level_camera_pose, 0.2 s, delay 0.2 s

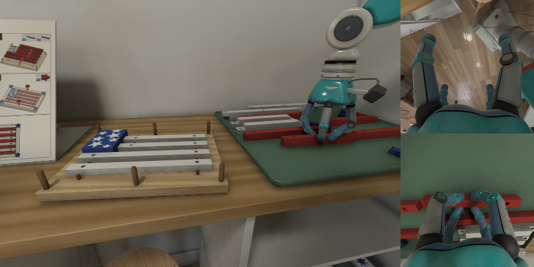R 286 175 384, 1 100 -7, -79 5 61, 21, tips 0 -16 121, 18 0 122, 0 18 122, -18 0 122. L -353 -1 -44, 0 100 0, 79 0 62, 126, tips 0 73 123, 73 0 123, 0 -73 123, -73 0 123. Base. Head -38 24. Camera 202, 0 41 91, 100 0 0
R572544346501600493421505561021t500500500i500500500m500500500r500500500 L412500239500600500579500562126t500500500i500500500m500500500r500500500 B500500500 E500500

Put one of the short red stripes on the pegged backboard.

R571541346501600493421505561006t500524484i465500473m500464471r536500472
